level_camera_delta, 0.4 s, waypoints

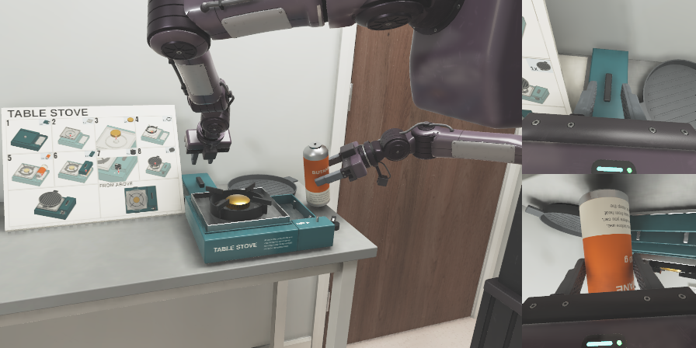R 174 366 1083, -85 48 20, -9 25 -97, 65. L -147 347 1113, -24 72 66, 94 1 33, 34. Base. Camera 476, 1 33 95, 100 -4 0

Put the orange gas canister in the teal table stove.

R480485480548474461490 L500500500 B500500500
